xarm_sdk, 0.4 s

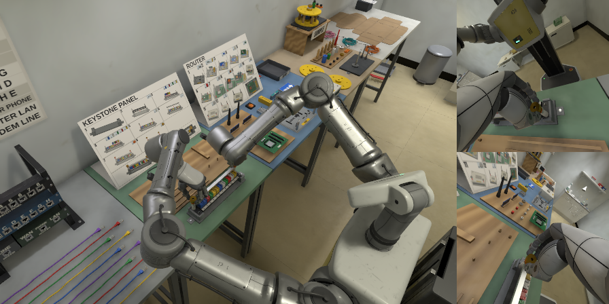R 609 -132 93, 0 0 -100, -5 -100 0, 15, tips 16 34 133, 26 65 134, 6 65 134, -11 47 60. L 608 105 94, 0 -2 -100, 91 41 -1, 16, tips 16 -33 134, 26 -66 135, 7 -64 134, -11 -47 60. Base. Camera 122 562 995, 42 -57 -71, -77 -64 5
right.set_servo_cartesian([609.1, -131.7, 93.2, -179.7, -0.2, -2.8])
right.set_gripper_position(125)
right.move_thumb(15.9, 34.0, 133.3)
right.move_index(25.6, 65.4, 134.5)
right.move_middle(6.0, 65.4, 133.7)
right.move_ring(-10.7, 47.0, 60.0)
left.set_servo_cartesian([608.4, 104.6, 94.1, -179.5, 0.9, 114.0])
left.set_gripper_position(130)
left.move_thumb(15.7, -33.2, 133.6)
left.move_index(25.6, -66.2, 135.1)
left.move_middle(6.8, -64.1, 134.2)
left.move_ring(-10.8, -46.6, 60.3)
base.move(0.0, 0.0, 0.0)

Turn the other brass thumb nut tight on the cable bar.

right.set_servo_cartesian([609.0, -131.9, 93.9, -180.1, -0.2, -7.4])
right.set_gripper_position(0)
right.move_thumb(16.8, 69.6, 116.9)
right.move_index(22.7, 48.1, 127.3)
right.move_middle(6.1, 52.7, 127.7)
right.move_ring(-10.6, 46.3, 60.4)
left.set_servo_cartesian([607.7, 107.1, 93.8, -180.1, 0.0, 109.8])
left.set_gripper_position(9)
left.move_thumb(14.9, -58.4, 124.4)
left.move_index(23.6, -53.3, 130.1)
left.move_middle(6.5, -55.5, 130.4)
left.move_ring(-10.7, -46.0, 60.4)
base.move(0.1, 0.1, 0.0)
